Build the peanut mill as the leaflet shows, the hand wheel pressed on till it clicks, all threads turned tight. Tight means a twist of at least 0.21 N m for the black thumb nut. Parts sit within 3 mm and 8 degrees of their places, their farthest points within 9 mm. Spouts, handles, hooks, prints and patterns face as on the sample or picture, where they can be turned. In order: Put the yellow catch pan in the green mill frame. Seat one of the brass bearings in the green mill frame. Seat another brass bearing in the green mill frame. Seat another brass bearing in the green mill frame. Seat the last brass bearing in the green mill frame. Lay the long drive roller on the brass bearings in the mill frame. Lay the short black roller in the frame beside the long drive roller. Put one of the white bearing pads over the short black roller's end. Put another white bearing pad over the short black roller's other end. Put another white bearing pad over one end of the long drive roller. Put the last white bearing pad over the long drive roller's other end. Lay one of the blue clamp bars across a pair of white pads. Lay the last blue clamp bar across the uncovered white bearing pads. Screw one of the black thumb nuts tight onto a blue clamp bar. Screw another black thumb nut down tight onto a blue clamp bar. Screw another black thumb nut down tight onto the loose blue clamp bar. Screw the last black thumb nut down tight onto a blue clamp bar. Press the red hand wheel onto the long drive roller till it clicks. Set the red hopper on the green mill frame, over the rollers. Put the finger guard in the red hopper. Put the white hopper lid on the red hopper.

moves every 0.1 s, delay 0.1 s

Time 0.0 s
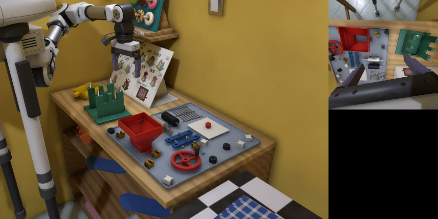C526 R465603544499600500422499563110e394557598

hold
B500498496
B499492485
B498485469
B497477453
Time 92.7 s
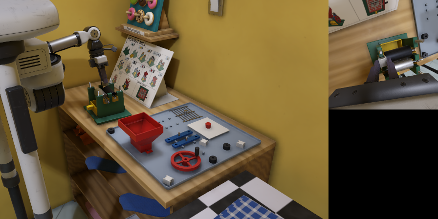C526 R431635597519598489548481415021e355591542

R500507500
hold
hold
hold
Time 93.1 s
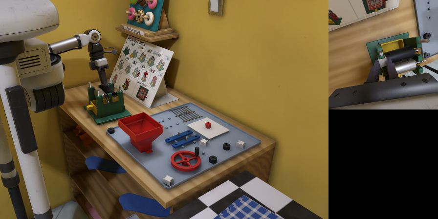C526 R431637597519598489548481415021e355592542

R500499500500500500511
hold
hold
R500497501
R498488501
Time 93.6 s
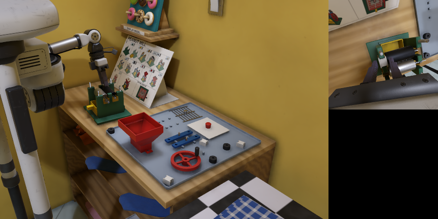C526 R431637597519598489548481415032e355592542

R498477501501501500500
R505466495501504501500e503486502
R517462487502507501500
R530469477503511501503
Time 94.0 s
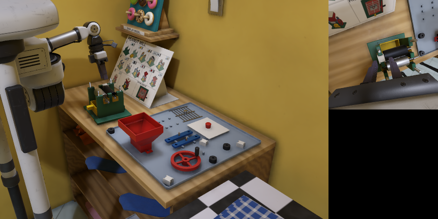C526 R433626596518598489545482413032e356588543

R539481471503513501500
R543491467503513501500
R545497466503513501500
R544501466503513501503
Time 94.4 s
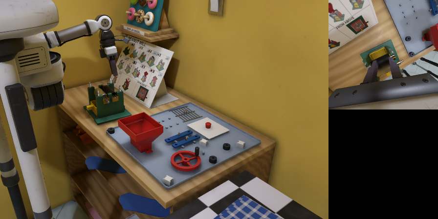C526 R448620584515599491530487405034e362583546

R545504467503513501500
R544508467502513501500
R544510467502513501500
R544512467502513501500
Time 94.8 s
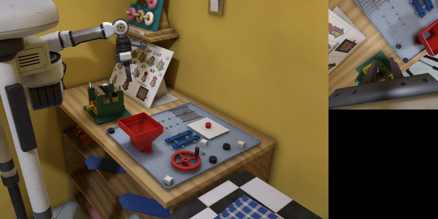C526 R466622570511599493512492401035e372581552

R543513467503512501500
R543515467503512501500
R543516468502513500500
R543517468502513501500
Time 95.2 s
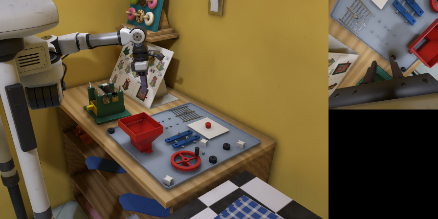C526 R484627557508600495494496400035e387581557

R542517468502513501500
R542517468502513501500
R542517468502513501500e551507501
R543517468502512501500e553508498
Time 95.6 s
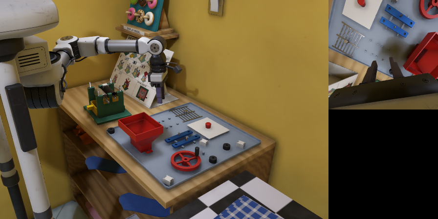C526 R501634544506600496476498403035e406582560

R543517468502512501500
R542516469502513501500
R542516468501513501500
R543517467501513502500
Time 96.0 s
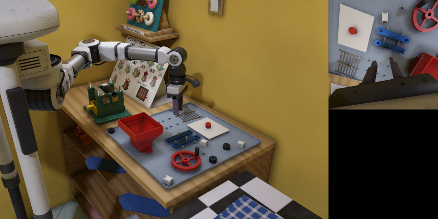C526 R518641531503600498459500409035e428584558

R543517468501512502500
R540517470502512501500
R536515472501511501500
R528511479501509501500
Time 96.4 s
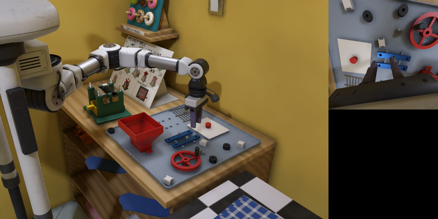C526 R535648518500600500444500417035e449587551

R518506486501506500500
R508503494
hold
hold
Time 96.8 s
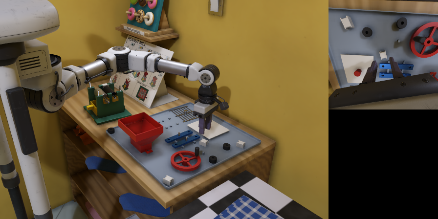C526 R542651513499600501438500422035e459588545

R500500500
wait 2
R500509500499500501500
R500518500
R501525499
R501524500
